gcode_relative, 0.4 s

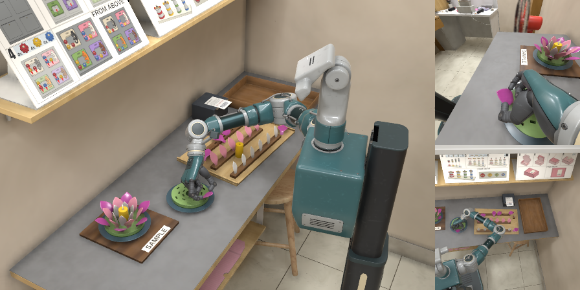R 421 -125 40, -55 17 -82, 36 93 -5, 20, tips 17 23 107, 17 70 108, 6 46 63, -10 42 56, -22 42 51. Base. Camera -10 1113 1125, 25 -79 -56, -95 -30 0

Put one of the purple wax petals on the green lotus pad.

G91 G1 X0.5 Y0.2 Z-0.1 A0.0 B0.0 C0.0 S24.6
M100 (thumb) 0.8 -6.0 0.9
M100 (index) -0.5 6.6 1.4
